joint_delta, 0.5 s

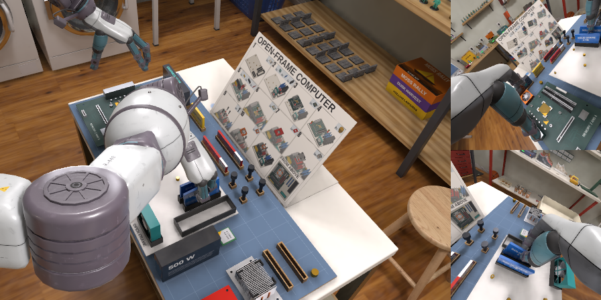R joints 118 33 -113 98 -112 94 -27, 757 -188 102, 12 9 -99, 11 -99 -7, 1, tips 21 47 153, 30 69 154, 6 69 154. L joints 112 67 -98 120 58 -53 46, 678 250 178, 1 0 -100, -95 31 -1, 119, tips 22 14 152, 30 -130 154, 6 -130 154. Torso joints 470. Camera 501 -738 926, 33 58 -75, 91 -41 8

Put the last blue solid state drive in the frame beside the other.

R501462497447538542452499t503524491i499486495m500492496
